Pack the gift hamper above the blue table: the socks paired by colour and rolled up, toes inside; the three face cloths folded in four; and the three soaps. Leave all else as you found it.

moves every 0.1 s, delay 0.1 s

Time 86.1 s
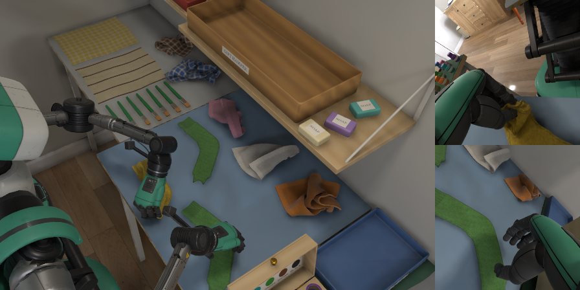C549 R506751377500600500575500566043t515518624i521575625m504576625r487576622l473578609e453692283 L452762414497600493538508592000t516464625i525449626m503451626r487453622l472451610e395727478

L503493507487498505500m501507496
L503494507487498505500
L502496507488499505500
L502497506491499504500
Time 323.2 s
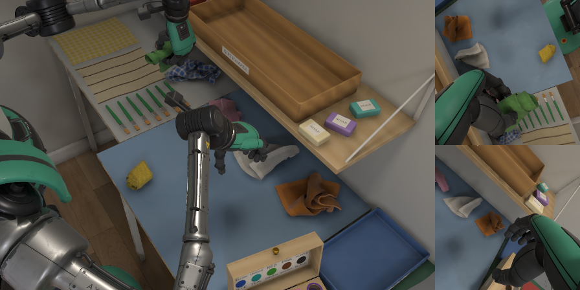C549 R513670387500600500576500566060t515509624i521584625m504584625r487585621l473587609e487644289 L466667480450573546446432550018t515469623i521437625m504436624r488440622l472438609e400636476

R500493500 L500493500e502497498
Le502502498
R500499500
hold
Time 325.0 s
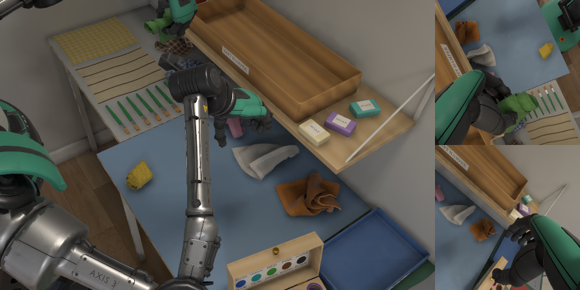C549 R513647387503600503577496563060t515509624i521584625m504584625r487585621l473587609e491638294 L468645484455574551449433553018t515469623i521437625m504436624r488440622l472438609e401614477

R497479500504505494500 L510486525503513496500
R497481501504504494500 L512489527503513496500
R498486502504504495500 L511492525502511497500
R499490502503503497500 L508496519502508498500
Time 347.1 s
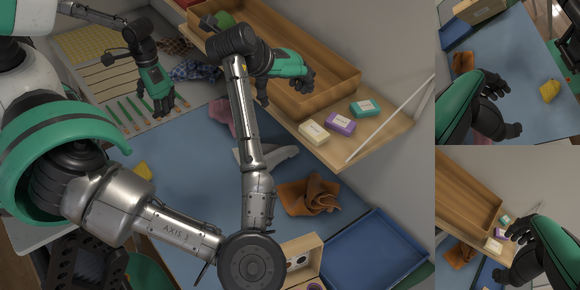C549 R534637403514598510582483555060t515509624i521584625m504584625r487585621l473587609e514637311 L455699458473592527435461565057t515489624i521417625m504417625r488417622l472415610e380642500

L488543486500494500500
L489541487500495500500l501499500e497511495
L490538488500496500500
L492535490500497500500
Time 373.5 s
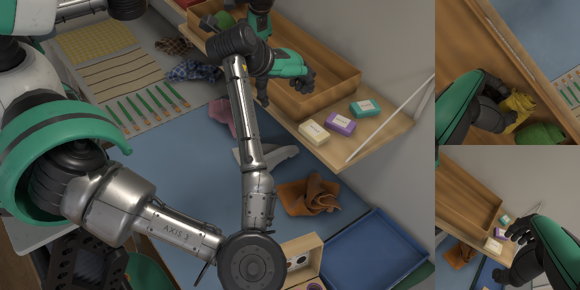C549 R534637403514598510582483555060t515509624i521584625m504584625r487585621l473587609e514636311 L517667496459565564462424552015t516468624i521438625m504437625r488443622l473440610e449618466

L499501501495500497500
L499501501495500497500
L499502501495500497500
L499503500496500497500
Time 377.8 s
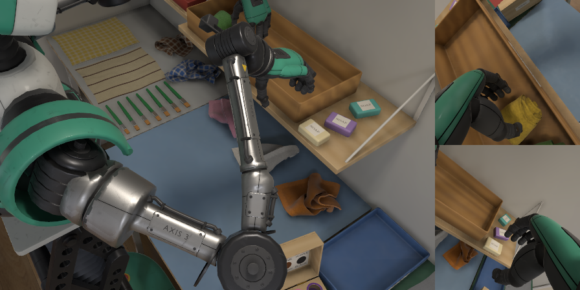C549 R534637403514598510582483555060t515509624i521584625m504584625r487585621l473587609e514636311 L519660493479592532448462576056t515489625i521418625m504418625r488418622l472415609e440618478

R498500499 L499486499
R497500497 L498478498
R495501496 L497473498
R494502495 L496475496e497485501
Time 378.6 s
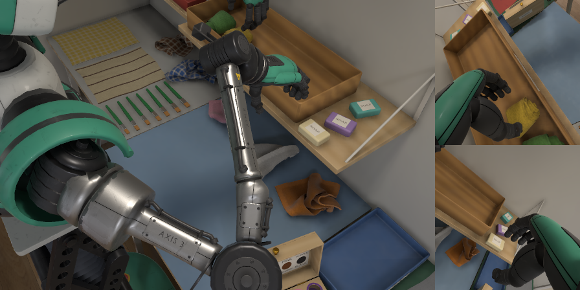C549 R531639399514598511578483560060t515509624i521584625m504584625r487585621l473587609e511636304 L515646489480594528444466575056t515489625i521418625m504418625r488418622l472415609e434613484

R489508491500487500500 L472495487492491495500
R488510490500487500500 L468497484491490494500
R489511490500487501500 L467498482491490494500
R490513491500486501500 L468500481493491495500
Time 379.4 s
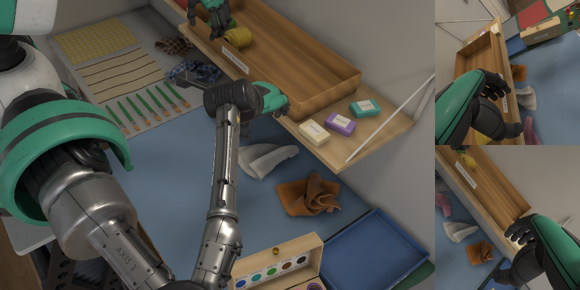C549 R522650392509598516549482585060t515509624i521584625m504584625r487585621l473587609e492613280 L490648473491599508422488562056t515489625i521418625m504418625r488418622l472415609e400623502

R492521494501487500500 L469521477496492496500
R493522495502486500500 L473525480496492496500
R495522495502486500500l500499500 L479526483496493496500
R496522495501488500500 L486527489497493497500
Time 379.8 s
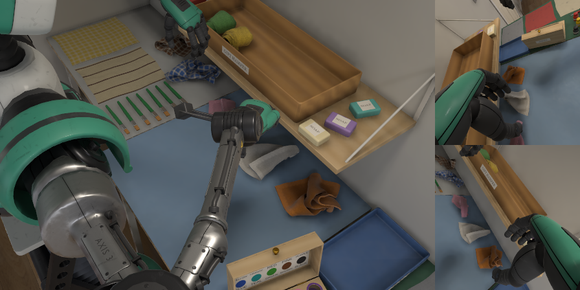C549 R519659390507598519531480593060t515509624i521584625m504584625r487585621l473587609e486605278 L479658465497600502415497553056t515489625i521418625m504418625r488418622l472415609e383627503

R496522497501488500500t500502500i500499500r500499500 L493527494497493498500t500499500
R496522498501488500500t500501500m500499500 L498529497498494499500
R496522498501489500500m500500501l500499500 L501530499499496499500i500501500l500501500
R497523498501490500500t500501500i500499500m500499500 L503533500500496500500i499500500
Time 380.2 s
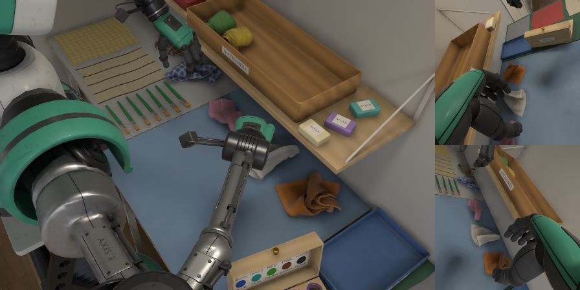C549 R517668389503598521515478596059t515510624i521583625m504584625r487584621l473586609e487607278 L478670463500600499411500545055t515488625i521418625m504418625r488418622l472415609e378630502

R496523498501490500500i500499500m500498500r500499500 L504535499500496500500t500499500i500501500r500501500e501508499
R496523499502490500500t500505500i500497500l499499500 L506537499500496500500m500501500e504508499
R496523499502490500500t500501500i500498500m500498500r500498500 L509539501501496500500m501500500
R497524499501489500500t500504500i500498500 L512542502500496500500m500501500
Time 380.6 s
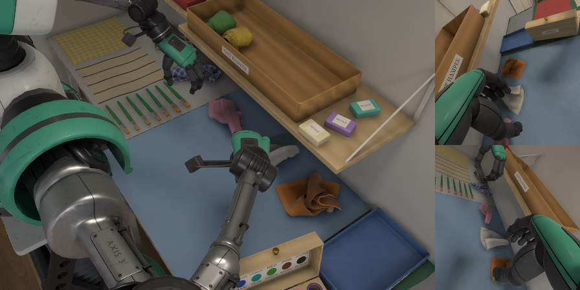C549 R515678388500597524501476597054t515513624i521581625m504582625r487583621l472584609e489612279 L480686463499600500408499540054t515488625i521419625m504419625r488418622l472416609e380634502

R497525500501489500500t499500500l500499500 L514544503500496499500l500501500
R497525501501490500500m500499500 L518546506500496499500t500499500
R498524501501490500500t500499500r500499500l500499500 L520546508501497500500
R499519501501492500500 L519538508501497500500
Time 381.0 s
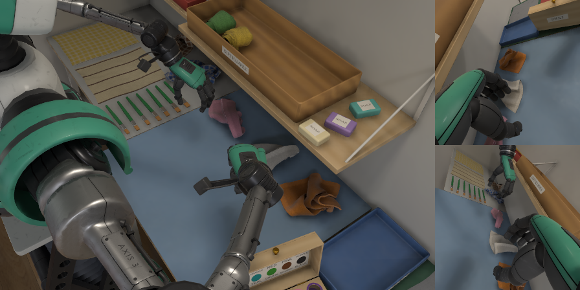C549 R514688389497597525488475596052t515514624i521580625m504581625r487582621l472583609e492618280 L486703465499600499406500535053t515487625i521419625m504419625r488419622l472417609e384640500

R499514501501494500500 L515528506
R499508500 L508515504500499499500
hold
L500499501
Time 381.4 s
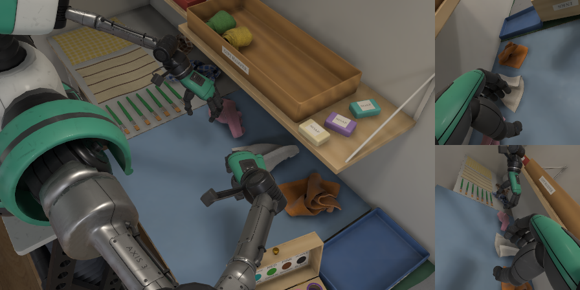C549 R514693389494597526481474595053t515513624i521580625m504581625r487581621l472583609e494623282 L492713467499600499406499533053t515487625i521419625m504419625r488419622l472417609e390646498

hold
L500500500
R501503500e500504500 L500504500e499506499
R501510500e500511500 L500510500e498518497
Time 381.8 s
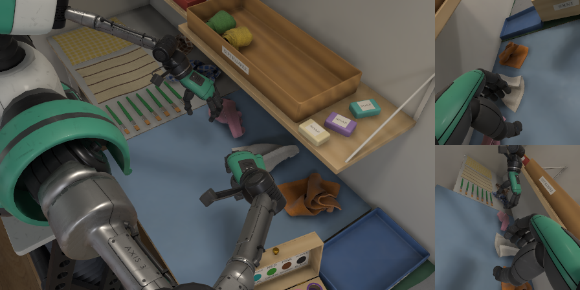C549 R514694389495597525481474595053t515513624i521580625m504581625r487581621l472583609e494623282 L491713467500600500406500533053t515487625i521419625m504419625r488419622l472417609e390647498

R500519500e500518500 L500519500e497530496
R499525500e501523501 L500525500e497536495
R500525500e501524501 L500525500e497535495
R500523500e501522501 L500523500e498532497
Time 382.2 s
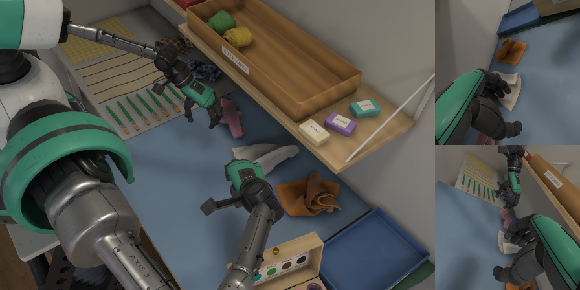C549 R514702389495597525481474595053t515513624i521580625m504581625r487581621l472583609e495630282 L491722467499600499406500533053t515487625i521419625m504419625r488419622l472417609e389657497

R500522500e501521500 L501522499e498530497
R500521500e501520500 L500520499e499528498
R500520500e501519500 L500519500e498527498
R500519500e501517500 L500519501e499527498
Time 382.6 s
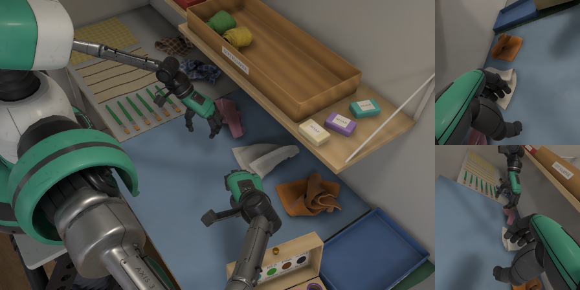C549 R514713389495597525482474595053t515513624i521580625m504581625r487581621l472583609e495641282 L492733467500600500406500533053t515487625i521419625m504419625r488419622l472417609e388673495

R500518500e501516501 L500519500e499527498
R499517500e501515500 L500517500e499527498
R499513500e501513500 L500513500e498527499
R500506500 Le499519498
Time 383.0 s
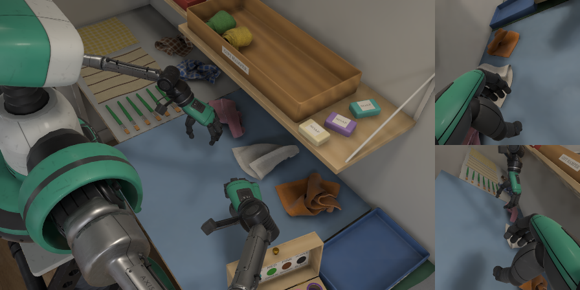C549 R514720389495597525482474595053t515513624i521580625m504581625r487581621l472583609e495647283 L491740467499600499406500533053t515487625i521419625m504419625r488419622l472417609e388684494

hold
hold
L500501499
hold
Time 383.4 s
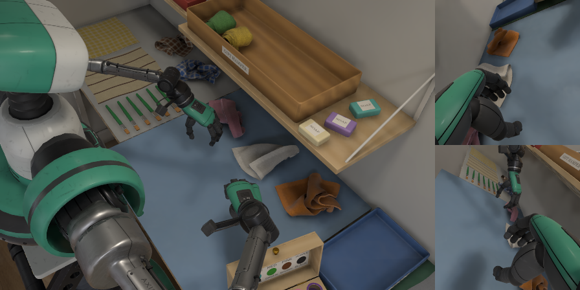C549 R514720389495597526482474595053t515513624i521580625m504581625r487581621l472583609e495648282 L491740467499600500406500533053t515487625i521419625m504419625r488419622l472417609e387686494

Lt500499500i500501500m500501500r500501500
L507503502t500496500i500502500
L516506505t500499500i500501500l500501500
L527509509t500497500i500502500m500501500r500502500l500502500
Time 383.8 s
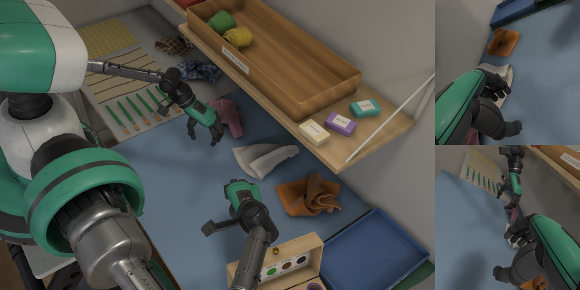C549 R514720389495597525482474595053t515513624i521580625m504581625r487581621l472583609e495648282 L495741468499600499406500533050t515485625i521421625m504420625r488419622l472418609e390687493

L535512511501501499500t500499500i500501500r500501500l500501500
L537514511t500498500r500502500l500502500
L535514511t500494499i500503500m500502500r500503500l500503500
L532515511t499499500i500502500m500503500
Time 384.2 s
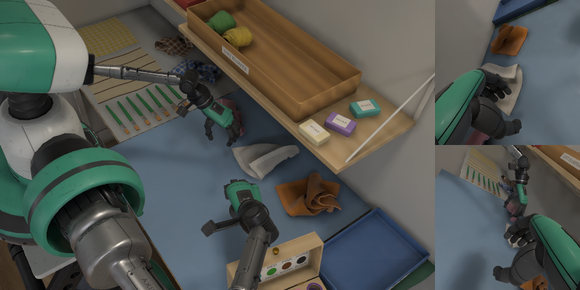C549 R514721389495597525482474595053t515513624i521580625m504581625r487581621l472583609e495648282 L509747473500600500406500534046t516482624i521422625m504421625r488422622l472420609e404690489

L529516509501501499500t500497500i500502500m500501500r500502500
L525516508t500501500m500501500
L522516508t500498500i500501500r500501500
L520518508t500501500m500502500
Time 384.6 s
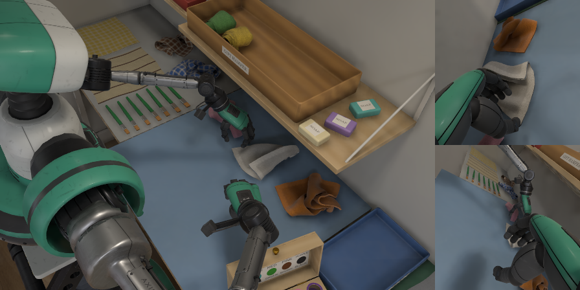C549 R514721389495597525482474595053t515513624i521580625m504581625r487581621l472583609e495648282 L520753477500600500406500535042t515481624i521424625m504423625r488424622l472422609e416691483

L518519507
L514518505
L509518503
L505517502
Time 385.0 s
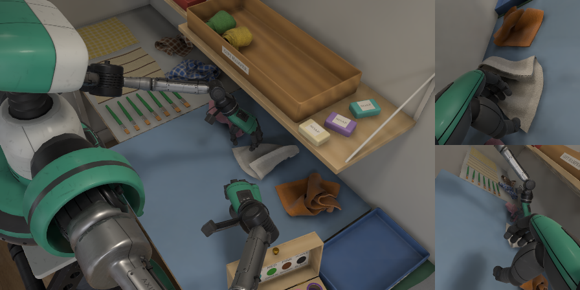C549 R514721389495597525482474595053t515513624i521580625m504581625r487581621l472583609e495648282 L526760478500600500406500535042t515481624i521424625m504425625r488424622l472422609e423692478

L502514501
L500511500
L500508500
hold
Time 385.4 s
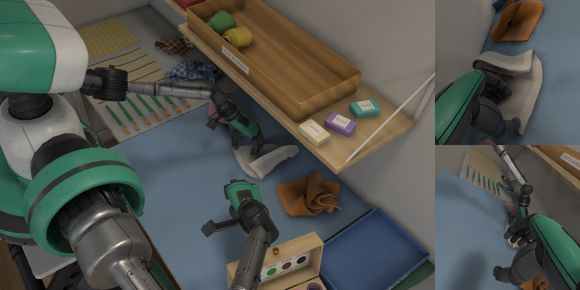C549 R514721389495597525482474595053t515513624i521580625m504581625r487581621l472583609e495648282 L527766479500600500406500535042t515481624i521424625m504425625r488424622l472422609e427693474

hold
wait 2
L499501500
L499502500
L500503500
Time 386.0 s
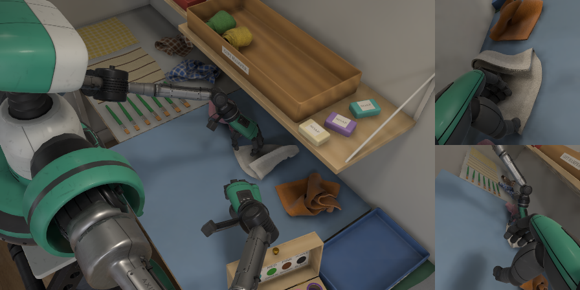C549 R514721389495597525482474595053t515513624i521580625m504581625r487581621l472583609e495648282 L527767479500600500406500535042t515481624i521424625m504425625r488424622l472422609e427693474

L500504500t500501500
hold
Lt500499500i500501500m500501500r500502500l500502500
Lt500496500i500502500r500506500l500506500
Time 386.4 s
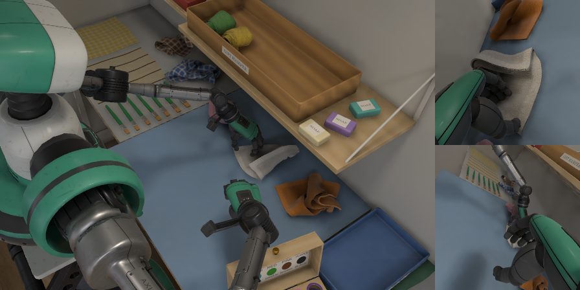C549 R514721389495597526482474595053t515513624i521580625m504581625r487581621l472583609e495648282 L527767479501600500406501535042t515482624i521425625m504425625r488424622l472422609e427693473

Lt501489498i500505499m500502499
Lt501482497i500508499m500504499l500504500
Lt501484497i500508499m500505500r500502500l500503500
L499503500t501489498i500507499m500505500r500503500l500503500
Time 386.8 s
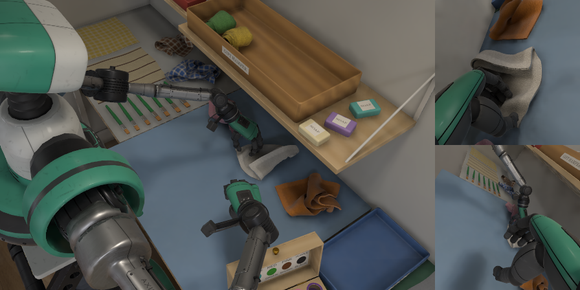C549 R514721389495597526482474595053t515513624i521580625m504581625r487581621l472583609e495648282 L527767479501600500406501535021t516466622i521432624m504429624r488430622l472428609e427693473

L499503500t500495499i500506499m500504500r500505500l500504500
L499503500t500501501i500503500m500503500r500505500l500505500
Lt499504502r500504500
L499503500t499505502i500500501m500501501r500503500l501503500
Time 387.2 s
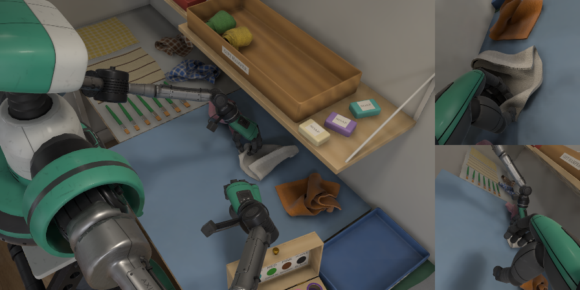C549 R514721389495597526482474595053t515513624i521580625m504581625r487581621l472583609e495648282 L527768479501600500406501535013t516463622i521436624m504434624r488435622l472433609e428693473

Lr500503500l501502500
Lt499505501i500499501m500500501r500501500l500501500
L498504500t499506502r500499500l500499500
Lt499506502i500498501r500497500l500497500
Lt500503501i500499500m500501500r500499500l500499500
Lt500501500r500504500l500504500
Lt501494498i500503499m500502499
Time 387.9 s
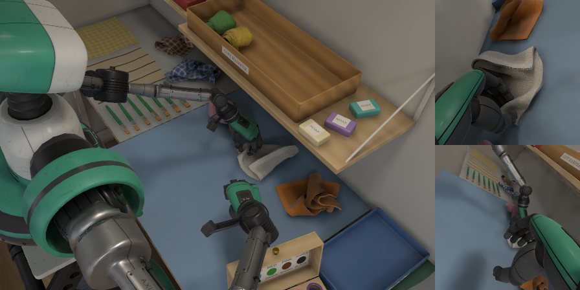C549 R514721389495597526482474595053t515513624i521580625m504581625r487581621l472583609e495648282 L527767479501600500406501535017t515467623i521436625m504435625r488436622l472435609e428693473

L498503500t501488497i500506499m500503499
Lt501486496i500507498m500503499
L499503500t501491497
Lt501494498i499505499m500502500r500501500l500501500
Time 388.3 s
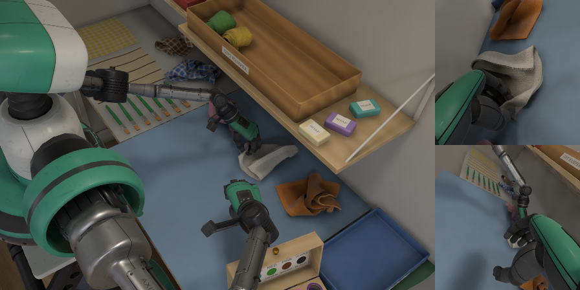C549 R514721389495597526482474595053t515513624i521580625m504581625r487581621l472583609e495648282 L527768479501600500406501535004t516458621i521440624m504438624r488440622l473438609e427693473

L499503500
Lr500501500
Lt501493498i500505499m500502500r500502500l500501500
hold
L499504501i500506499m500502500l500501500
Lt501492497m500503499r500501500l500502500
Lr500501500
L498503501t501491497i500506498r500502500
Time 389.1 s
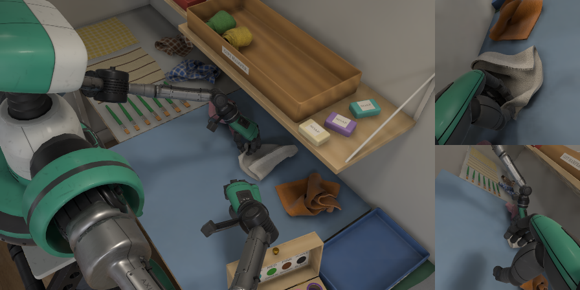C549 R514721389495597526482474595053t515513624i521580625m504581625r487581621l472583609e495648282 L527767479501600500406501535003t516459622i521441625m504440624r488442622l472441609e428693473

hold
hold
L499504500i499507498m500503500
hold
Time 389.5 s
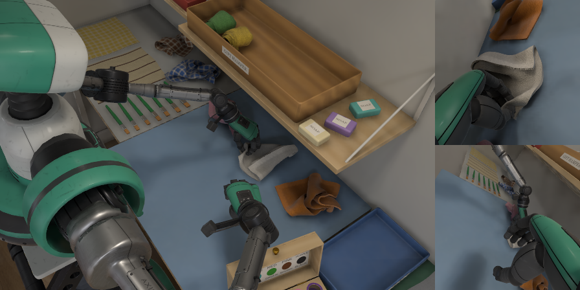C549 R514721389495597526482474595053t515513624i521580625m504581625r487581621l472583609e496648282 L527767479501600500406501535003t516458622i521441625m504440624r488443622l472441609e428693473

Lt501491497l500501500
Lt501490496
Li500508498m500503499r500501500
L497501500
L496498499
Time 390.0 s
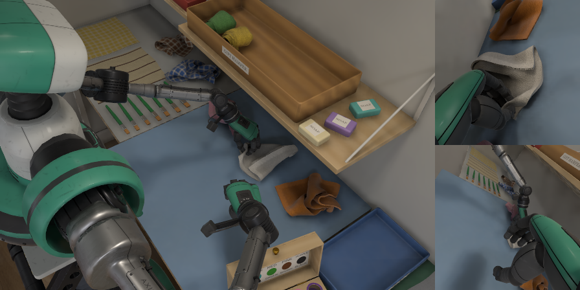C549 R514721389495597526482474595053t515513624i521580625m504581625r487581621l472583609e495648282 L527767479501600500406501535003t516459622i521441625m504441624r488444622l472442609e427693474

L494493497t501489496l500501500
L492488496
L489483494m501503499r500501499
L487481493
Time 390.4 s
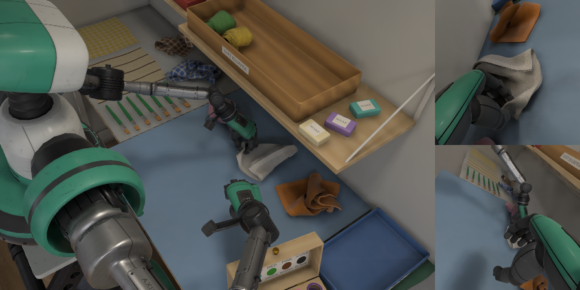C549 R514721389495597526482474595053t515513624i521580625m504581625r487581621l472583609e496648282 L524763477501600500406500535003t516459622i521441625m504441625r488445622l472443609e421694478

L484480492500499501500m500504499r500501500
L482479490500498501500
L478477488499497500500i499508497
L475476486499497500500t501488496l500501500
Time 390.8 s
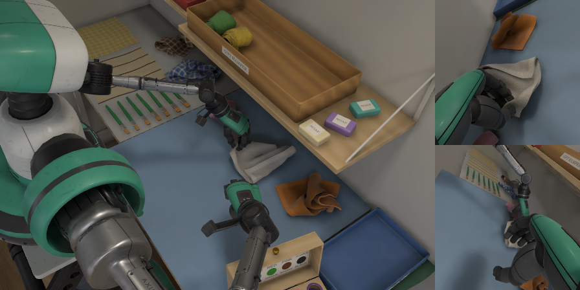C549 R514721389495597526482474595053t515513624i521580625m504581625r487581621l472583609e495648282 L516754473500600501405500532003t516459622i521441625m504441625r488445622l472443609e411693484

L473474486500497501500
L472473485500497501500i500509497
L473471486499497501500r500501500
L475471486499497501500
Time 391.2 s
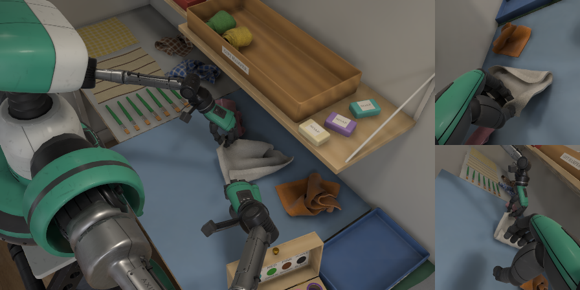C549 R514721389495597526482474595053t515513624i521580625m504581625r487581621l472583609e495648282 L506744468500600501404500528002t516458623i521441625m504441625r488446622l472444609e402692488

L478471488499497501500
L481470490500497501500m501504498
L483469492e489488510
L484469493500498500500e491487510
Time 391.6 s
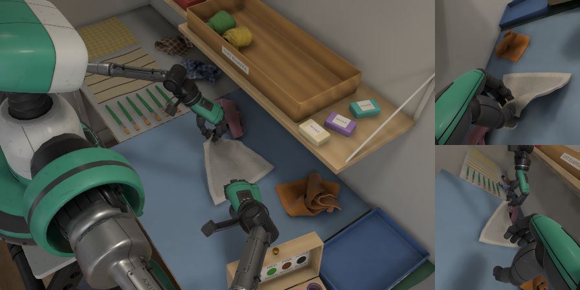C549 R514721389495597525482474595053t515513624i521580625m504581625r487581621l472583609e495648282 L496730463500600501403499523002t516458623i521441625m504441625r488446622l472444609e393687493

L485469493
L486467493499498501500
L486466494499498501500
L487465494500498500500
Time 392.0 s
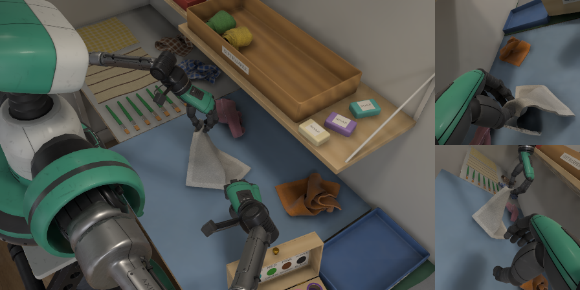C549 R514721389495597525482474595053t515513624i521580625m504581625r487581621l472583609e495648282 L490716460499600500402499520002t516458623i521441625m504441625r488446622l472444609e390683496

L488464494500498500500
L489464495
L490463496500498501500
L492463497
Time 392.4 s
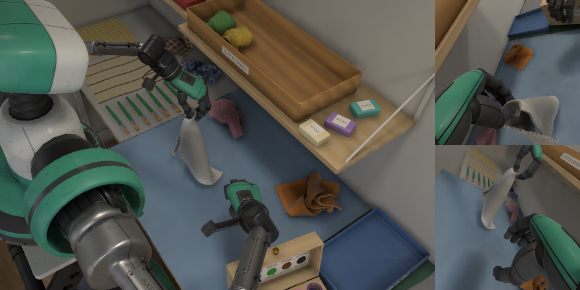C549 R514721389495597525482474595053t515513624i521580625m504581625r487581621l472583609e495648282 L486703458500600500402500518002t516458623i521441625m505441625r488446622l472444609e389679498

L494468497
L495476498500499500500
L497486499
hold
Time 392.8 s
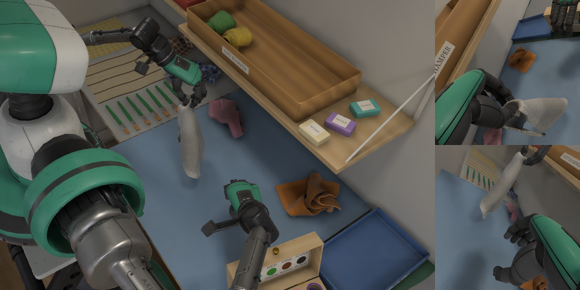C549 R514721389495597525482474595053t515513624i521580625m504581625r487581621l472583609e495648282 L483691457500600501401500516002t516458623i521441625m505441625r488446622l472444609e392675500

hold
hold
hold
hold
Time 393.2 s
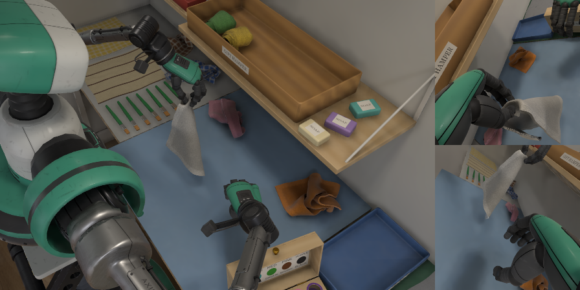C549 R514721389495597525482474595053t515513624i521580625m504581625r487581621l472583609e495648282 L483690457499600501401499516002t516458623i521441625m505441625r488446622l472444609e392675500

hold
hold
hold
hold
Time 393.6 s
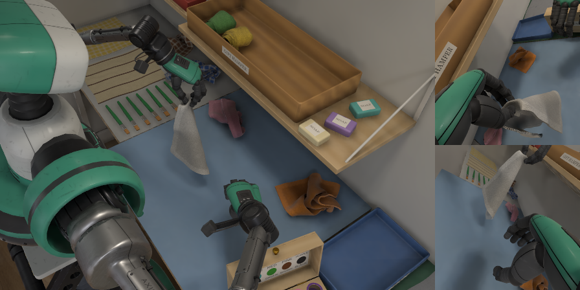C549 R514721389495597525482474595053t515513624i521580625m504581625r487581621l472583609e495648282 L483690457499600501401499516002t516458623i521441625m505441625r488446622l472444609e392675500

hold
L500499500
hold
hold
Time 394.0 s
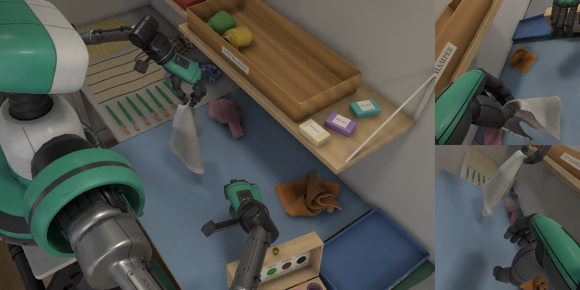C549 R514721389495597525482474595053t515513624i521580625m504581625r487581621l472583609e495648282 L483690457499600501401499516002t516458623i521441625m505441625r488446622l472444609e392675500

hold
hold
hold
hold
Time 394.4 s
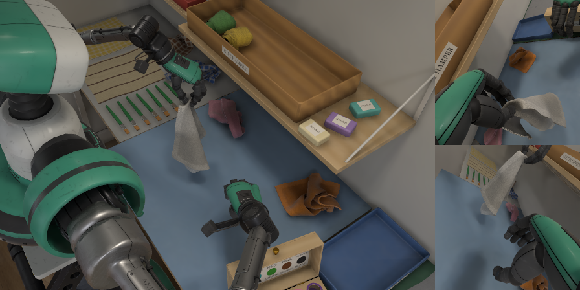C549 R514721389495597525482474595053t515513624i521580625m504581625r487581621l472583609e495648282 L483690457499600501401499516002t516458623i521441625m505441625r488446622l472444609e392675500

hold
hold
hold
hold
